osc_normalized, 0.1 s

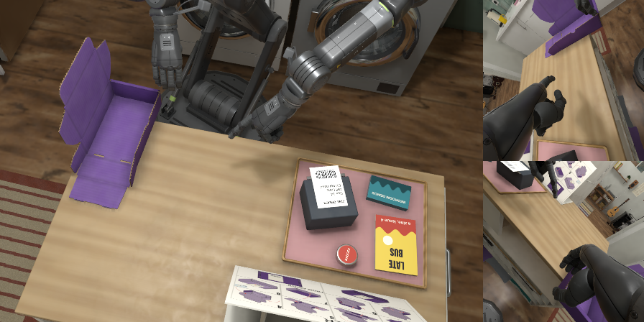R 333 126 944, 0 0 -100, 76 65 0, 40, tips 15 20 124, 21 74 126, 4 74 125, -12 75 122, -28 77 109. L 348 440 966, -4 22 -97, -74 65 18, 0, tips 31 -83 88, 27 -143 97, 5 -31 75, -8 -26 72, -18 -27 79. Base. Camera 946 701 1988, -42 -24 -87, -57 82 5

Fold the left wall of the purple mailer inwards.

[0.000, 0.000, 0.000, 0.000, 0.000, 0.000, 0.17, 0.000, 0.000, 0.000, 0.000, 0.000, 0.000, 0.000, 0.000, 0.000, 0.000, 0.000, 0.000, 0.000, 0.000, 0.000, 0.000, 0.000, 0.000, 0.000, 0.000, 0.000, 1.00, 0.000, 0.000, 0.000, 0.000, 0.000, 0.000, 0.000, 0.000, 0.000, -0.001, -0.004, -0.009, -0.001, 0.001, -0.007, 0.022, 0.102, -0.097]
